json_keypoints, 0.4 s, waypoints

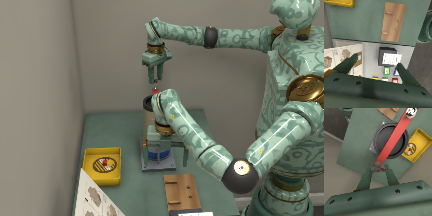R 550 -178 327, 1 0 -100, 58 81 0, 38. L 463 272 269, 0 0 -100, -100 -7 0, 110. Base. Camera 372 1229 1043, 9 -85 -52, -99 -11 1
{"right": {"points": [549.7, -178.2, 446.9, 533.7, -201.6, 326.8, 567.1, -154.8, 327.0]}, "left": {"points": [462.1, 271.8, 388.6, 397.7, 267.0, 268.4, 527.4, 276.2, 268.8]}, "base": [0.0, 0.0, 0.000]}

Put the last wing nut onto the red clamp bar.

{"right": {"points": [550.9, -178.5, 424.9, 545.4, -186.5, 304.8, 557.4, -170.5, 304.9]}, "left": {"points": [462.1, 271.6, 388.7, 397.7, 266.8, 268.5, 527.3, 276.0, 268.9]}, "base": [0.1, 0.0, 0.000]}
